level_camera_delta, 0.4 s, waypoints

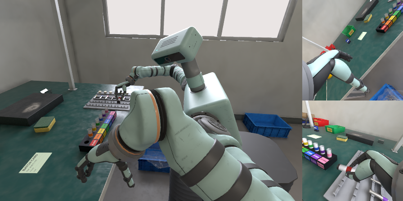R -186 427 901, -6 81 -59, -100 -6 2, 4, tips 12 27 104, 13 51 105, 6 36 55. L -86 300 236, 0 100 0, 98 0 -19, 81, tips 13 10 103, 18 -89 104, 3 -90 105. Base. Camera 494, 1 44 90, 100 -1 0

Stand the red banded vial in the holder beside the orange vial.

R483444413535470528496t501515495i502486495m500500499 L499501499500500500500 B500500500
